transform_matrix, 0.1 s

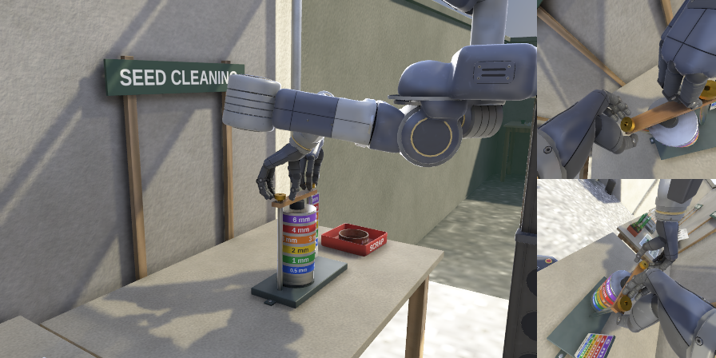R 461 -80 278, 0 0 -100, -14 99 1, 38, tips 15 20 125, 21 73 126, 4 73 126, -13 74 122, -28 76 110. L 464 67 278, 0 0 -100, -99 -13 1, 38, tips 15 -20 124, 21 -73 126, 4 -73 125, -13 -74 122, -27 -76 110. Base. Camera -139 1008 561, 55 -81 -21, -83 -56 0
right matrix: -0.990 -0.137 -0.004 0.461 -0.137 0.990 0.005 -0.080 0.003 0.005 -1.000 0.278; gripper: 0.038; thumb: 0.015 0.020 0.125; index: 0.021 0.073 0.126; middle: 0.004 0.073 0.126; ring: -0.013 0.074 0.122; little: -0.028 0.076 0.110
left matrix: 0.134 -0.991 -0.005 0.464 -0.991 -0.134 -0.004 0.067 0.003 0.005 -1.000 0.278; gripper: 0.038; thumb: 0.015 -0.020 0.124; index: 0.021 -0.073 0.126; middle: 0.004 -0.073 0.125; ring: -0.013 -0.074 0.122; little: -0.027 -0.076 0.110
base: 0.000 0.000 0.000

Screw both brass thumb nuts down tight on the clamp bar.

right matrix: -0.822 -0.570 0.002 0.461 -0.570 0.822 0.003 -0.081 -0.004 0.002 -1.000 0.278; gripper: 0.026; thumb: 0.015 0.026 0.125; index: 0.021 0.067 0.126; middle: 0.004 0.068 0.126; ring: -0.013 0.069 0.122; little: -0.028 0.073 0.110
left matrix: 0.567 -0.824 -0.006 0.465 -0.824 -0.567 0.003 0.068 -0.006 0.003 -1.000 0.277; gripper: 0.028; thumb: 0.015 -0.025 0.124; index: 0.021 -0.066 0.125; middle: 0.004 -0.069 0.125; ring: -0.013 -0.069 0.122; little: -0.027 -0.073 0.110
base: 0.000 0.000 -0.001
